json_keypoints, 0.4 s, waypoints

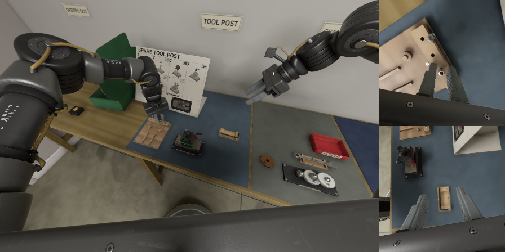R 506 -269 244, 17 55 -82, 96 -29 0, 50. L 595 120 42, 0 0 -100, 42 -91 0, 19. Base. Head -4 51. Camera 125 -6 559, 62 -5 -78, -8 -100 0
{"right": {"points": [485.2, -335.1, 342.4, 472.2, -259.1, 244.0, 539.2, -279.8, 244.1]}, "left": {"points": [595.4, 120.6, 162.2, 603.6, 102.4, 42.3, 586.9, 138.1, 42.2]}, "base": [0.0, 0.0, 0.000], "head": [-0.076, 0.897]}

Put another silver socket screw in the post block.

{"right": {"points": [485.5, -334.9, 342.3, 472.4, -259.0, 243.8, 539.5, -279.7, 244.0]}, "left": {"points": [595.8, 120.6, 162.1, 600.0, 110.9, 42.1, 591.3, 129.4, 42.0]}, "base": [-0.1, 0.0, 0.000]}
